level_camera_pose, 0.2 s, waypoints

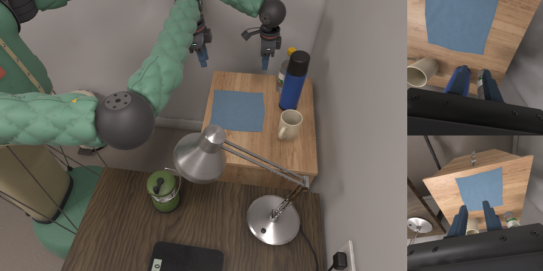R -29 709 863, 19 98 -5, 14 3 99, 30. L 200 784 922, -1 100 -2, 13 2 99, 30. Camera 1736, -4 80 60, 100 5 0
R493677466519598495514503599030 L550696480499600498513502599030

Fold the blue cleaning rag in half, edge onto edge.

R496688475520598495513502599028 L551704483500600500516500599028
